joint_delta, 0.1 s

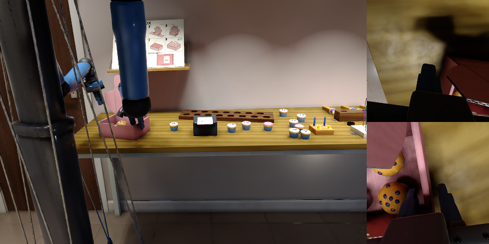R joints -36 -4 101 -11 -83 37, 418 -17 62, 31 0 -95, -1 -100 0, 34. L joints 14 15 94 12 -104 -10, 539 281 144, 13 -18 -98, -1 -98 18, 0. Torso joints 789. Base. Camera -706 -663 493, 89 32 -31, 32 -94 -4

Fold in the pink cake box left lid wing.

R500499501500500500500 L472545436506498531500 B500500500
